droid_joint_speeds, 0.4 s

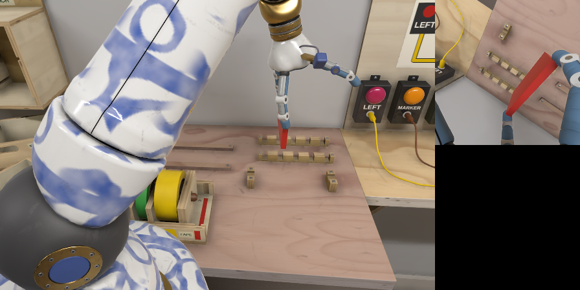R joints 57 39 50 94 -51 64 -80, 513 -261 199, 1 -28 -96, -1 96 -28, 142, tips 0 -112 126, 66 37 146, -66 38 146. Torso joints 554. Base. Camera -113 -163 527, 81 11 -58, 11 -99 -4

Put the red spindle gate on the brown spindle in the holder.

[0.20, -0.52, 0.26, 0.76, 0.21, -0.23, 0.31, 0.00, 0.000, 0.000, 0.000, 0.000, 0.000, 0.000, 0.000, 0.000, 0.000, 0.000, 0.000, 0.000, 0.000]
